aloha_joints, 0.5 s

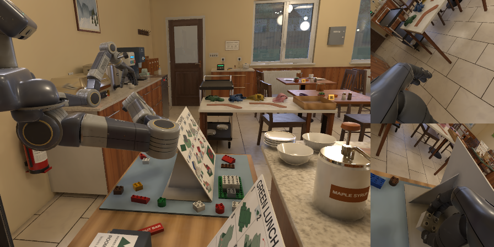R joints 25 80 -83 101 41 -78 63, 535 -21 170, 14 1 -99, 97 22 14, 25, tips 15 28 124, 23 69 125, 6 69 125, -10 41 57, -21 41 52. L joints 28 87 2 51 4 -101 -7, 620 471 357, 0 0 -100, -94 -34 0, 96, tips 15 12 123, 21 -106 124, 4 -106 125, -13 -107 122, -28 -104 102. Torso joints 548. Base. Camera 15 -914 548, 56 77 -29, 80 -60 -3
[0.493, 1.511, 0.031, 0.893, 0.067, -1.764, -0.123, 1.00, 0.015, 0.012, 0.123, 0.021, -0.106, 0.124, 0.004, -0.106, 0.125, -0.013, -0.107, 0.122, -0.028, -0.104, 0.102, 0.444, 1.398, -1.456, 1.771, 0.720, -1.356, 1.100, 0.27, 0.015, 0.028, 0.124, 0.023, 0.069, 0.125, 0.006, 0.069, 0.125, -0.010, 0.041, 0.057, -0.021, 0.041, 0.052, 0.548, 0.000, 0.000, 0.000]

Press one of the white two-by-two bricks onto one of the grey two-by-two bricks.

[0.493, 1.510, 0.030, 0.894, 0.067, -1.763, -0.123, 1.00, 0.015, 0.012, 0.123, 0.021, -0.106, 0.124, 0.004, -0.106, 0.125, -0.013, -0.107, 0.122, -0.028, -0.104, 0.102, 0.498, 1.574, -1.242, 1.941, 0.796, -1.690, 1.302, 0.11, 0.017, 0.058, 0.112, 0.022, 0.051, 0.120, 0.005, 0.053, 0.119, -0.010, 0.042, 0.056, -0.021, 0.042, 0.050, 0.549, 0.000, 0.000, 0.000]
